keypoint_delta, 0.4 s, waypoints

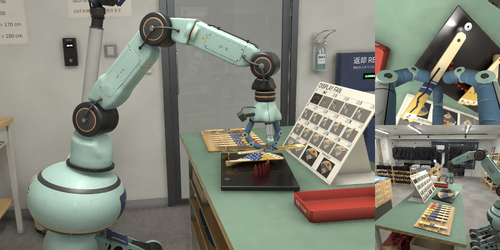R 220 336 1118, 0 100 0, -5 0 100, 22, tips 0 -21 133, 15 9 132, -15 10 132. Base. Camera 452, -1 22 98, 100 3 0

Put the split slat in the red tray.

R500500500500500505501500496t500504498i500498500m499497499 B502433503
